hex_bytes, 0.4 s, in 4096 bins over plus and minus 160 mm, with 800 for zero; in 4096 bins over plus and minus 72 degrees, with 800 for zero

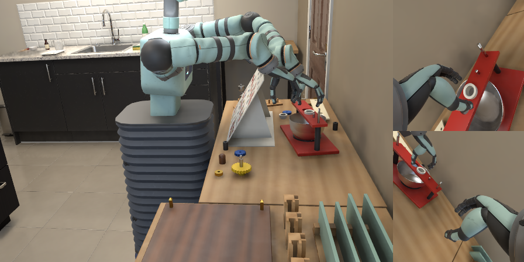R 250 353 1120, 0 100 0, 100 0 6, 46, tips 12 10 105, 20 68 106, 5 69 105. L 394 445 1349, 0 100 0, -91 0 41, 53, tips 12 -6 104, 20 -72 105, 6 -72 105. Base. Camera 605, -3 36 93, 100 7 0

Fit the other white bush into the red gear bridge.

8058017FE8008008006C78008008008008008008008008006059616998367E497F4D88008008008008008007F4807801800800800
